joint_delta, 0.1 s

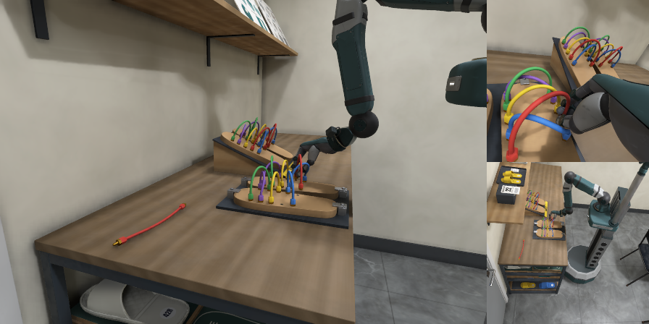R joints 7 66 129 -67 35, 501 -19 57, 36 31 -88, 82 -56 14, 2, tips 16 38 124, 24 53 126, 7 57 125. Torso joints 784. Base. Camera 219 822 307, 48 -84 -25, -87 -50 1

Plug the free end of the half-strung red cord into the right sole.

R500507495496493498t502526489i496487495m499487494 B500500500
